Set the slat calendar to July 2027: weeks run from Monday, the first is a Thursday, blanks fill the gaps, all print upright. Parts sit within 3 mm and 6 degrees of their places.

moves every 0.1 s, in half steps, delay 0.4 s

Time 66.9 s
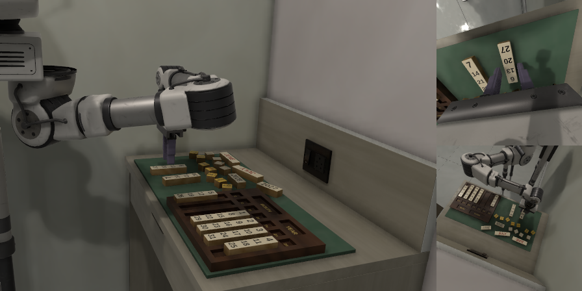C516 R470597542499600501465499594034e497538456

R500514500
R500506500
hold
hold
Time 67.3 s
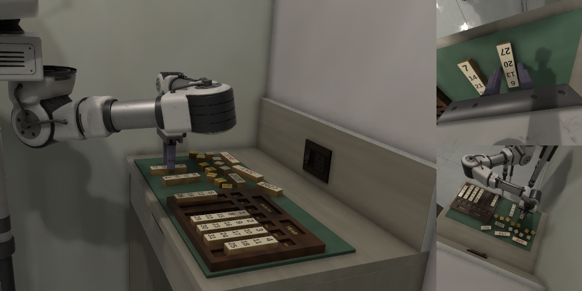C516 R470601542499600501465499594034e498540456

R500500500500502500483
hold
hold
hold
hold
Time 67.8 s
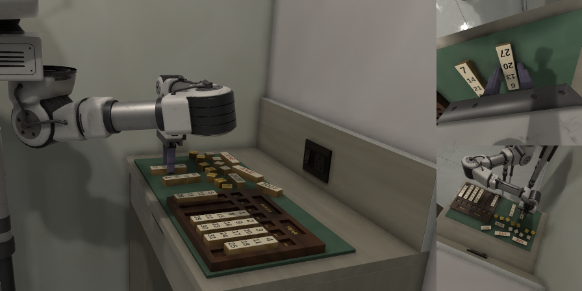C516 R470603542499600501465499594034e498541456

R500488500
R500474500500498500491
R504462493e494480490
R508460481e489474475
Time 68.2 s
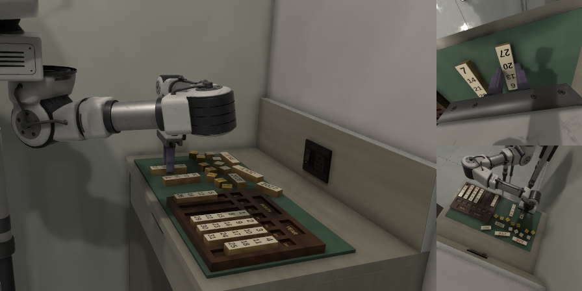C516 R470603542499600501466499594024e498541456

R515462460
R524468440
R532476419
R538484404e453510389
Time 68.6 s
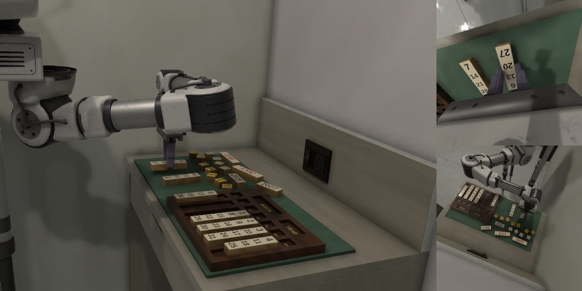C516 R470599542499600501465499594024e497539456

R542490395e441514387
R542496395498498500500e436520392
R542498395e430524400
R542500395e424524407
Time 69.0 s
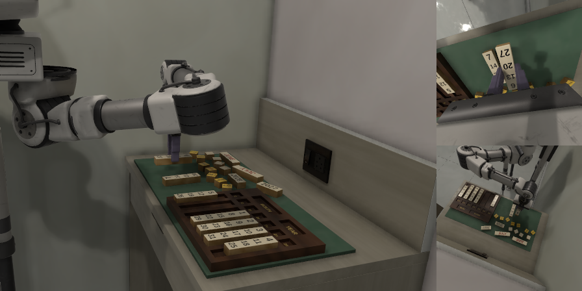C516 R475592530499600501465499594024e492538441

R540502394e421528415
R541504397e422528427
R537508406e427522441
R532510421e439520454
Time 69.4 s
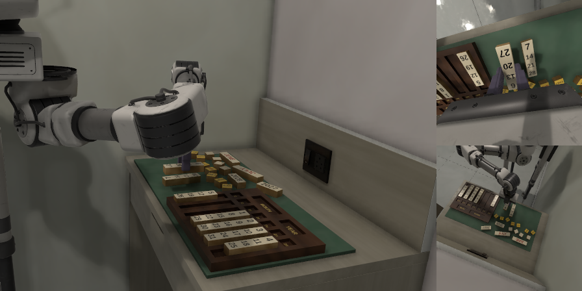C516 R483590508499600501464499593024e479542418

R523514444e457516470
R514516464500498500500
R508512483
hold
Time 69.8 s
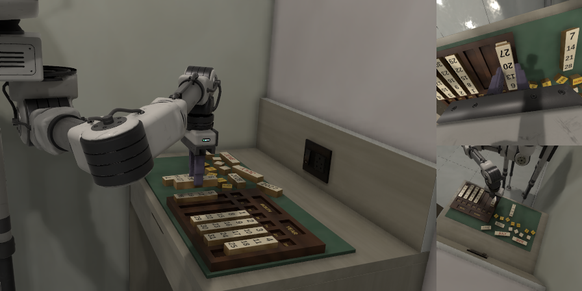C516 R491591489500600501464499593024e462548402

R500500500
hold
hold
R500504500
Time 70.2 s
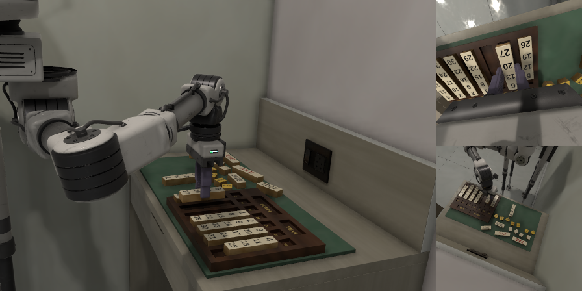C516 R495594478500600501464499593024e456551398

R500508502
R500512502
R500512502
R500512500
R500512500
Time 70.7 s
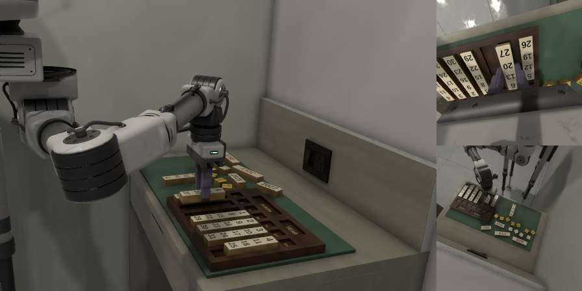C516 R495595478500600501464499593024e456551398

R500512500
R500510500
R500510500
R500510500
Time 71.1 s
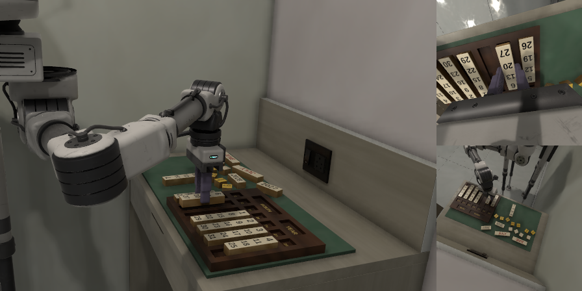C516 R495597478500600501464499593024e456553398

R498510500
hold
hold
R500502500500500502510
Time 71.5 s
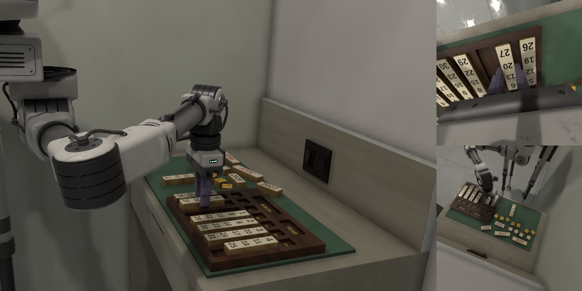C516 R495600478500600501464499593024e456554398

R500502500500500502506
hold
hold
R500498500
R500488500
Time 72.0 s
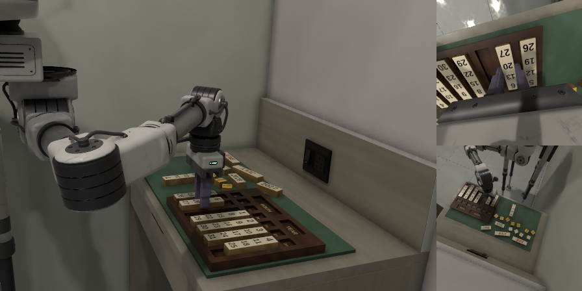C516 R495600478499600501464499593025e456555398

R500478502
R496474509
R493474523e518474512
R485478548500498500500
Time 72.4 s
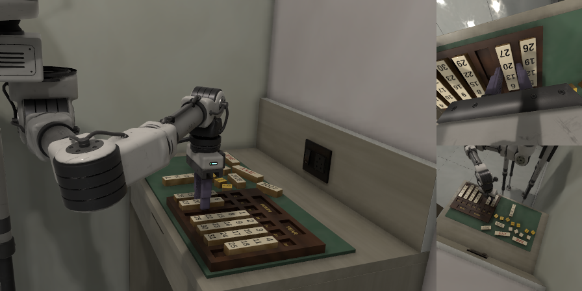C516 R495600478499600501464499593030e456555398

R478482571500496498504
R471488592500496498500
R466494607500494500500e586474574
R462500615500494500500e589470589
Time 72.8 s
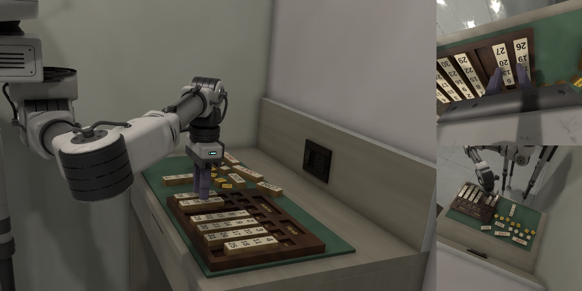C516 R494595481499600501464499593030e458551399

R463504613500494500500e583478594
R468510599e570490591
R475514585502496500500e554494582
R481518557
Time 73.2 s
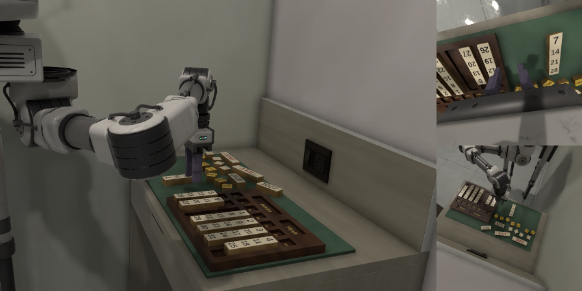C516 R487593501500600500460500592034e472546411

R488518536
R497512516
hold
R500500500
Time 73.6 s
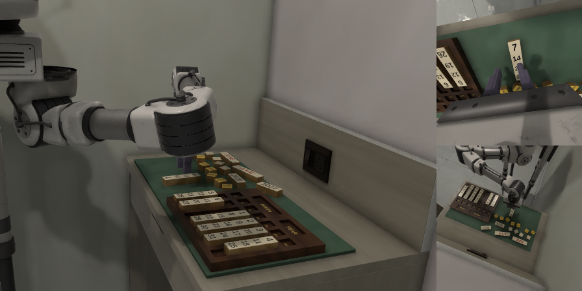C516 R481595521500600500457500590034e487543430

hold
R500502500
R500512500
R500522500
R500526500
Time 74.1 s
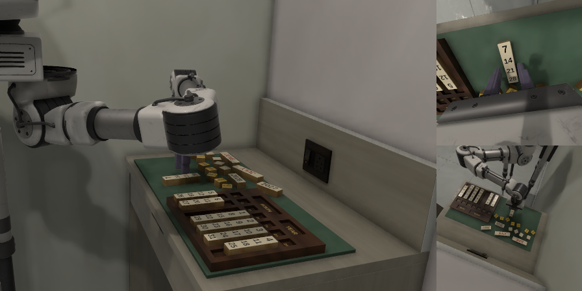C516 R480597524500600501457499590034e490544435

R500524500
R500516500
R500508500500500500483
hold
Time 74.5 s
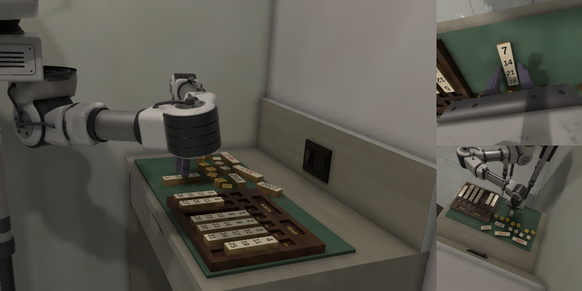C516 R480600524500600501457499590034e490545435

hold
hold
hold
hold
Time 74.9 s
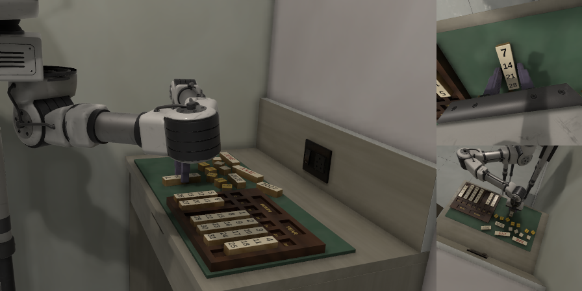C516 R480603524499600501457499590034e491547434

R500498500
R500486500500500500491
R500472498
R501462494500508500500e495476497
R505460489500520500500e489468485
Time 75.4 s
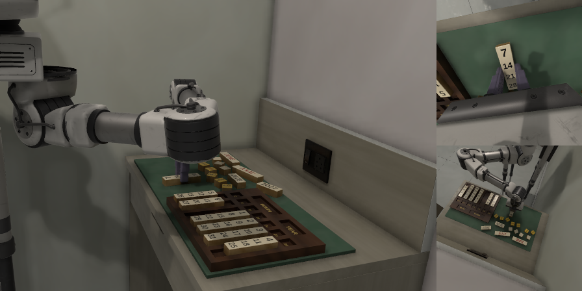C516 R480603524499600501457499590024e491547434

R508464475500540500500
R512470464500560500500
R517478452500580500500e464476449
R519484443500594500500e454472441
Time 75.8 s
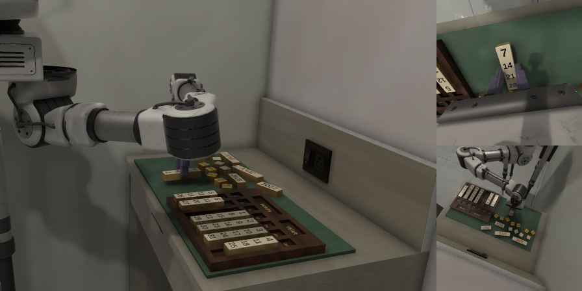C516 R480598524499600501459499591024e490545434

R520490439500598500500e448474437
R520496439500598500500e447476445
R519498441500600500500e446476449
R519500441500600500500e445476453
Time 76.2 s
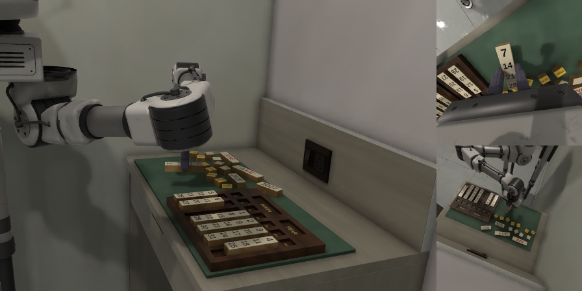C516 R483592517500600501499499600024e485539426

R520500439500600500500e444478457
R522500439500600500500e444478459
R521500441500600500500e444476465
R519500441500600500500e443474469
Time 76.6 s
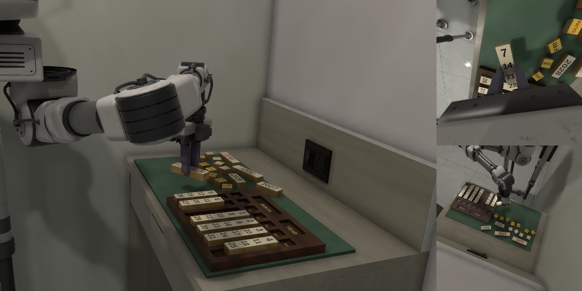C516 R486590505500600501558499582024e473534414

R519500441500600500500e444474473
R520500439500600500500e446474476
R520502439500600500500e455498474
R519504441500598500500e463518473
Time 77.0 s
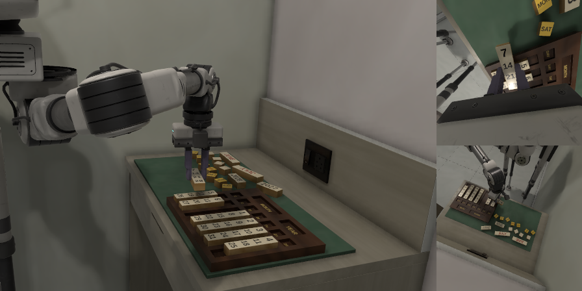C516 R491590491501600501599499513024e461529406

R518510449500586500500e467512480
R513512458500572500500e472496490
R511512470500550500500e481494494
R506514481500532500500e489498495
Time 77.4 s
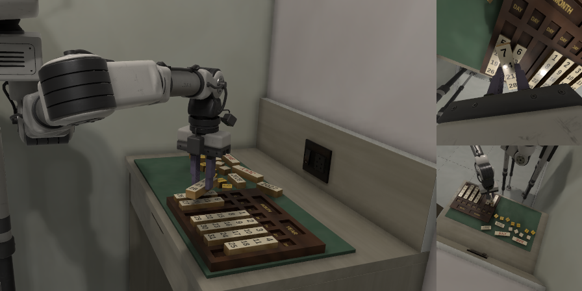C516 R495590480501600501587500451024e450525400

Re496498499
R500504498500504500500
hold
hold
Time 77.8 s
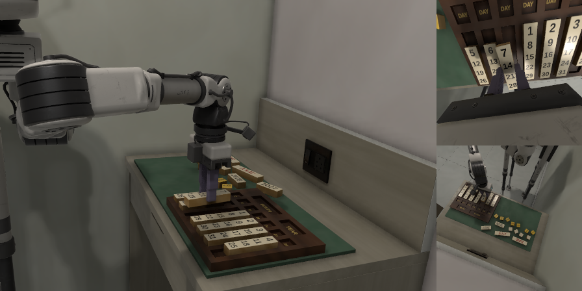C516 R498593469501600500542500409024e445527397

R500502500
R500506500
R500510502
R502512502
R500512502
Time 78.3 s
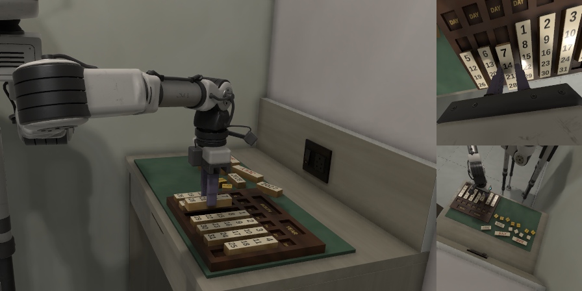C516 R499594468500600500536500407024e444526397

R500512500
R500512500
R500512500
R500512500
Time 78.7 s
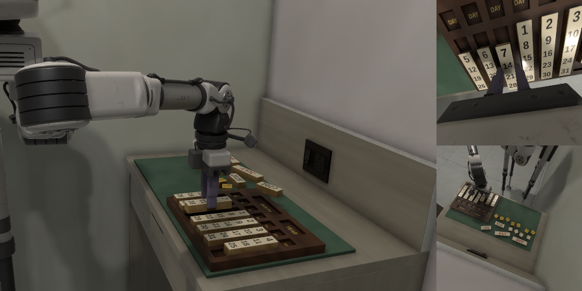C516 R499596468500600501537500407024e445527397

R498510500
R498508500
hold
hold
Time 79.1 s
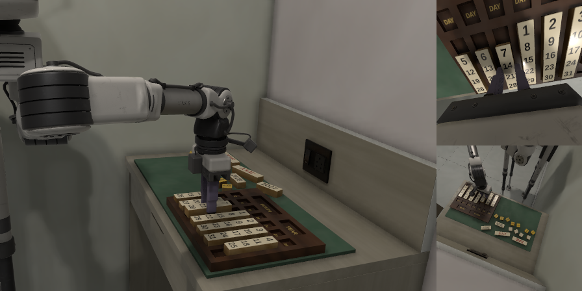C516 R499599468500600500537500407024e445529397

R500502500500502500510
R500502500500502500506
hold
hold
R500498500
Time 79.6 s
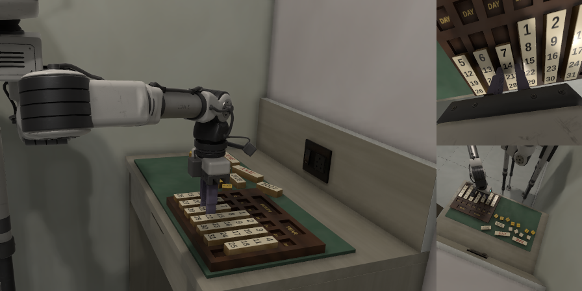C516 R498600468500600500536500407024e445529396

R500488500
R500478500
R502474509500496500500
R503476523500494500500e516484512
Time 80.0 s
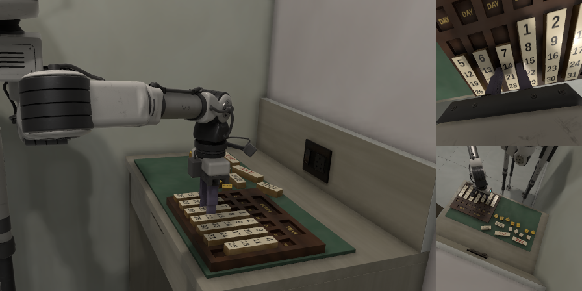C516 R498600468500600500536500407030e445530396

R504480548500488500500e536482522
R505484571500482500504e558486535
R507488596500476500500e581490551
R510490613500472500500e596492566
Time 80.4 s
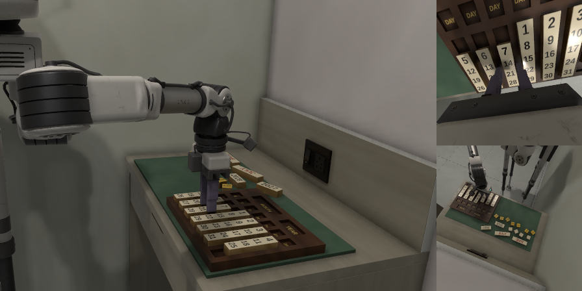C516 R498597469500600501537500407030e445528397

R510494623500470500500e599492579
R510498623502470500500e595500589
R510500623502470500500e588504593
R510500621500470500500e580504600
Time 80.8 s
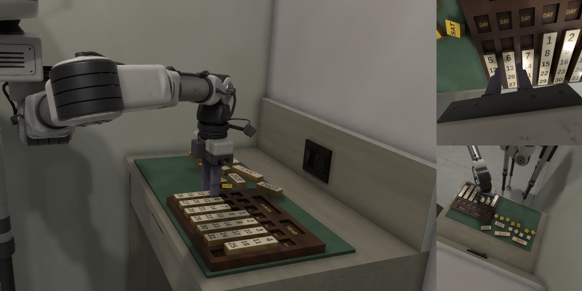C516 R500593483500600500548500412034e457525404

R510500623500470498500e573506606
R510500623500470498500e562506606
R510504621502470500500e554510608
R510506619502470500500e545514610
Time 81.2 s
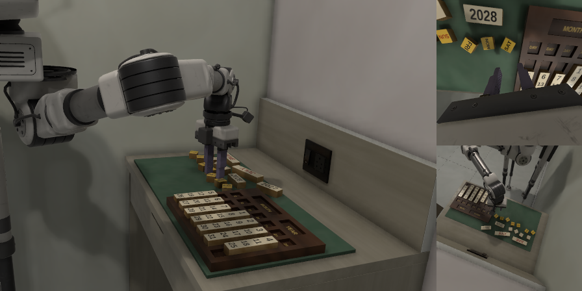C516 R502592505500600501563501423034e477525422

R509510607500474500500e536518604
R509512590500478498500e526518588
R506518563502484498500e516516559
R503520540502490500500
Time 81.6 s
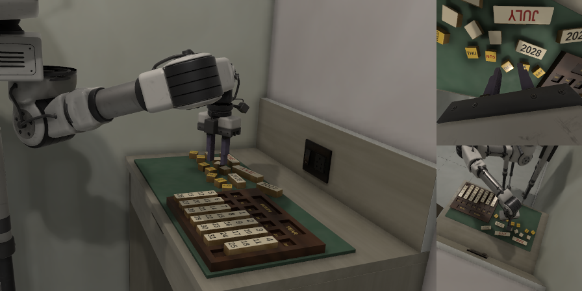C516 R504593534500600500581500441034e491526446

R502514517
hold
R502500500500500498500
hold
